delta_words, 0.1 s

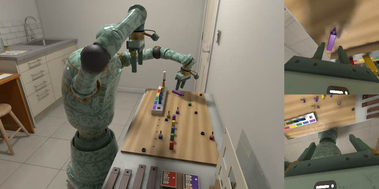R -23 249 824, 0 100 0, -21 0 -98, 110. L 261 523 1197, -17 97 20, -76 0 -65, 42. Base. Camera 590, 0 43 90, 100 1 0

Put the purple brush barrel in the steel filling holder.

R right 0 L down 12 away 2 ccw 1
